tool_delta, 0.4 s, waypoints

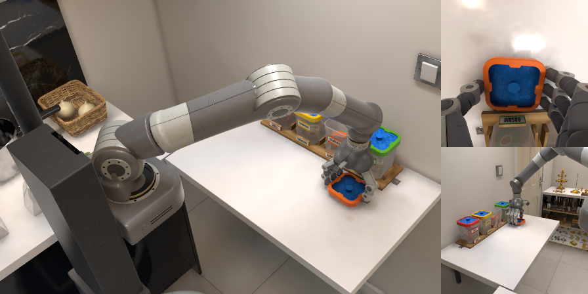R 277 1159 1041, -6 100 1, -65 -5 76, 104, tips 0 -66 176, 30 61 178, 0 61 178, -30 61 178. Camera 1193, -8 67 74, 99 11 0

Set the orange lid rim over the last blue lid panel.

R500500507505494500485t500511500i500494500m500495500r500491500
